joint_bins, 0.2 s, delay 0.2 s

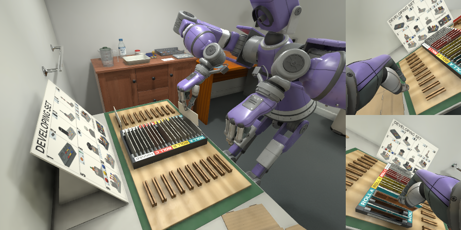R joints 142 25 -109 122 62 -78 111, 491 -8 994, 7 8 -99, 99 -13 6, 0, tips 15 40 124, 17 52 125, 7 45 64, -10 42 56. L joints 124 73 -83 124 69 -76 54, 494 259 1025, 0 0 -100, -100 0 0, 2, tips 15 -35 125, 16 -60 126, 6 -43 74, -10 -41 66. Torso joints 395. Base. Camera 824 536 1348, -38 -76 -52, -90 44 0

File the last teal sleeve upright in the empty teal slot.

128 128 128 128 128 128 128 0 128 128 128 128 128 128 128 128 128 128 128 128 128 128 128 128 128 128 128 4 128 128 128 128 128 128 128 128 128 128 128 128 128 128 128 128
